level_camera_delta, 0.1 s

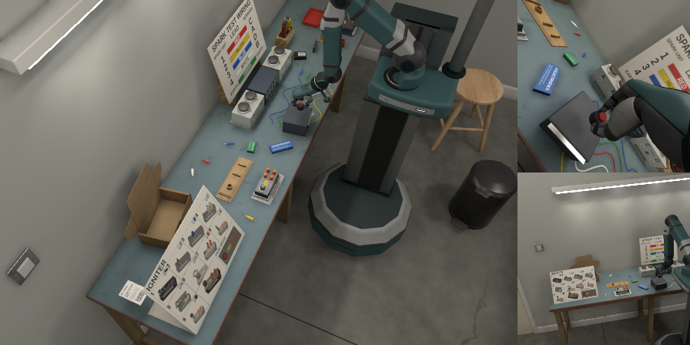R 178 1479 1389, 1 99 10, -99 0 15, 13, tips 15 27 124, 15 65 125, 6 44 63. Base. Camera 1614, 0 82 57, 100 0 0

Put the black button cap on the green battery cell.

R499500499500500500487t501510498i501491498m500500500 B530500500
